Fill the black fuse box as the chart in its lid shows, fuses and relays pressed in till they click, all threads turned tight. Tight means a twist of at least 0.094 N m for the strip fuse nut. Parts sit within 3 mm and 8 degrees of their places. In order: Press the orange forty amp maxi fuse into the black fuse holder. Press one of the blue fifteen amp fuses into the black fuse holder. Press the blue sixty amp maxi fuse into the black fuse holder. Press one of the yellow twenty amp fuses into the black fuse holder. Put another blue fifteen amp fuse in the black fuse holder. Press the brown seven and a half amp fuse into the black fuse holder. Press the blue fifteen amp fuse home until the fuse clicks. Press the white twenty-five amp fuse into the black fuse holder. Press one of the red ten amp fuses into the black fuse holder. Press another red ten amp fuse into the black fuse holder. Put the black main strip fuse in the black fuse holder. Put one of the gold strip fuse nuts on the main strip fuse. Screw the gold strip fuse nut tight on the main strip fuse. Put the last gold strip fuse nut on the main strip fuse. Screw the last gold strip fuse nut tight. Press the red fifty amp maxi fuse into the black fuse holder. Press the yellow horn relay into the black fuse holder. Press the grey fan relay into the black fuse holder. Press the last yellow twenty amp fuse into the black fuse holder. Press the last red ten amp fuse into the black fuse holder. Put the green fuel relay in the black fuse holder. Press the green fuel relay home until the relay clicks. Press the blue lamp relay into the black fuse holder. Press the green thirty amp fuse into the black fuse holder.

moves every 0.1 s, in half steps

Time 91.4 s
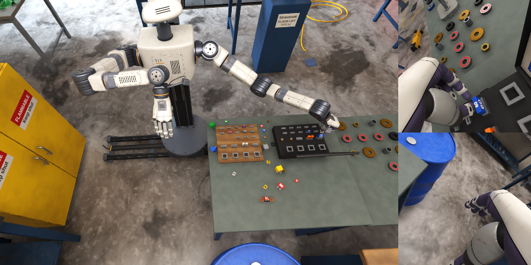C559 R466699385500600500503500400096t515488623i521606624m504606625r487607622l472604602e382663420 L662755401500600500400500497000t515463624i516444625m506457574r490460566l479461560e583727460

L500514500
L500526500502502501500
L501532498
L501530498502500504500
L500530500502500504500
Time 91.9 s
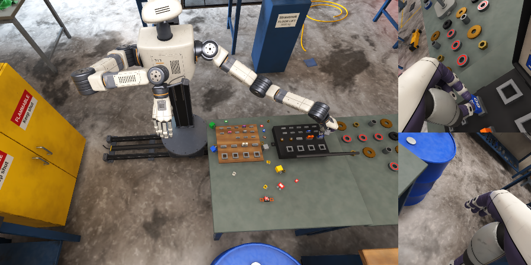C559 R465698386500600500503500400096t515488623i521606624m504606625r487607622l472604602e382663420 L662759401499600500400499497000t515463624i516444625m506457574r490460566l479461560e582727460

L498540499505500504500
L498548499506500505500t500497500i500501500
L500548497t501493498i501505498m500500497r500500498l500499498
L500550497t501488496i501510496r500500497l501500497
L503550497506500505500i501509497m500500497l501500497
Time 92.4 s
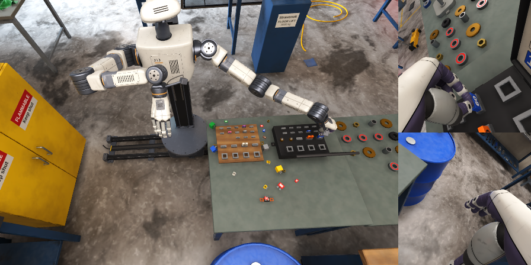C559 R464698386501600500503500400096t515488623i521606624m504606625r487607622l472604602e382663420 L662761401499600501400499497000t516457622i517448623m506456572r490460564l479461557e582727459

Lm500500497r500500497l501499497
Lt501492497i501508497m500500497r500500497l501500498
L503544500t501491497m500500497l500500498
L502524501502500501500t501492497m500500497r500500497l500500498
L502502501498500499500
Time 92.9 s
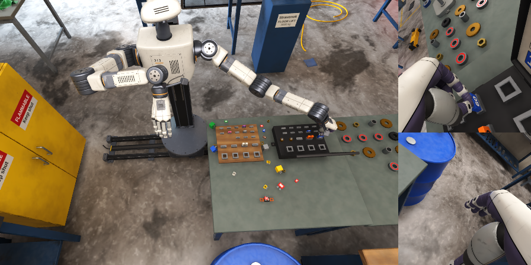C559 R465699386500600500503500400096t515488623i521606624m504606625r487607622l472604602e382663420 L662761401499600501400499497000t515458622i517448623m506456568r490460560l479460554e582727459

L503478500498500499500t501491497m500500497r500499497l500499498
L500458500498500499500m500500497l500499498
L497460503m500500497r500499498
Lt500505502i499495502m500500509r500501508l500501507
L500498500
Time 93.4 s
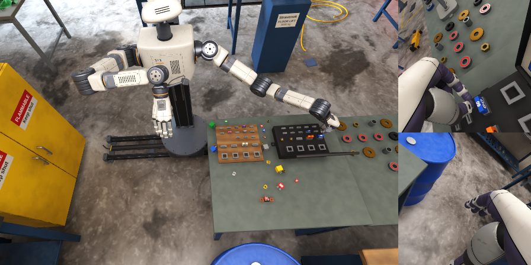C559 R465698385500600500503500400096t515488623i521606624m504606625r487607622l472604602e382663420 L662754401500600500400500497000t515460623i516446625m506457570r490460562l478461556e583727460

Lm500500508
hold
Lt500501500
hold
L498498499e511490515
